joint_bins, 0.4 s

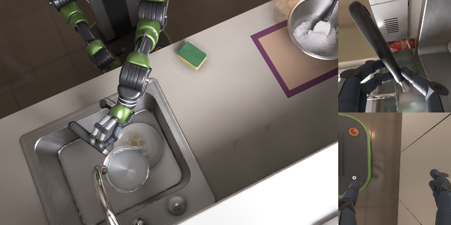R joints -4 -25 115 17 -112 -6, 297 -131 566, 28 36 -89, 95 5 32, 126, tips 0 -75 146, 12 74 147, -12 74 147. L joints -38 49 74 11 -71 -30, 682 -355 1047, 45 -89 2, 23 9 -97, 18, tips 0 20 144, 12 -23 146, -12 -8 141. Torso joints 437. Camera 899 -234 1933, -21 12 -97, 51 86 0

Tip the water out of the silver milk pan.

128 128 128 128 128 128 255 128 128 128 128 128 128 128 128 128 113 115 139 139 121 153 5 128 128 128 128 128 128 128 128 128 128
